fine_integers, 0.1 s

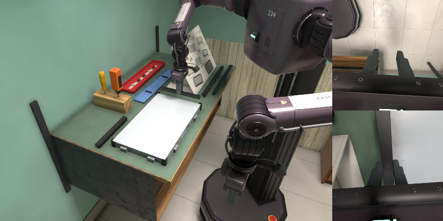R 347 -278 83, -1 0 -100, 67 74 -1, 21. L 424 402 152, -1 0 -100, 72 69 0, 35. Base. Camera 723 747 755, -23 -77 -59, -96 29 -1
34652,-27780,8305,-11352,-29226,107,2080,42444,40150,15249,-12303,-28836,36,3544,0,0,0

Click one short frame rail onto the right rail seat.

35200,-27828,6584,-11366,-29271,69,0,42364,40138,15298,-12305,-28849,27,3544,-2,-1,1
